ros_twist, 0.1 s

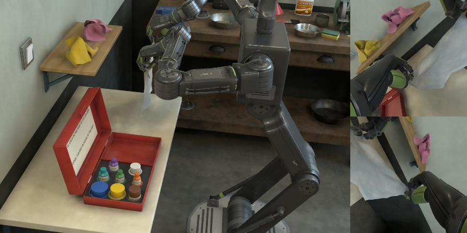R 468 -232 1108, 28 -34 -90, 94 30 18, 0, tips 16 46 122, 23 55 124, 4 51 123, -10 43 56, -22 41 51. L 471 -25 1065, 17 -3 -98, -97 15 -18, 0, tips 19 -45 121, 26 -58 125, 5 -51 122, -10 -43 56, -22 -42 51. Base. Camera 212 1746 1965, 6 -84 -53, -99 -10 5

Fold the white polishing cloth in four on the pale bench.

right_twist: {linear: {x: 0.082, y: 0.001, z: -0.071}, angular: {x: 0.00, y: 0.00, z: 0.00}}
right_gripper: {position: 0.000}
right_thumb: {thumb_x: 0.000, thumb_y: 0.000, thumb_z: 0.000}
right_index: {index_x: 0.000, index_y: 0.000, index_z: 0.000}
right_middle: {middle_x: 0.000, middle_y: 0.000, middle_z: 0.000}
right_ring: {ring_x: 0.000, ring_y: 0.000, ring_z: 0.000}
right_little: {little_x: 0.000, little_y: 0.000, little_z: 0.000}
left_twist: {linear: {x: 0.082, y: 0.001, z: -0.073}, angular: {x: 0.00, y: 0.00, z: 0.00}}
left_gripper: {position: 0.000}
left_thumb: {thumb_x: 0.000, thumb_y: 0.000, thumb_z: 0.000}
left_index: {index_x: 0.000, index_y: 0.000, index_z: 0.000}
left_middle: {middle_x: 0.000, middle_y: 0.000, middle_z: 0.000}
left_ring: {ring_x: 0.000, ring_y: 0.000, ring_z: 0.000}
left_little: {little_x: 0.000, little_y: 0.000, little_z: 0.000}
cmd_vel: {linear: {x: 0.000, y: 0.000}, angular: {z: 0.00}}
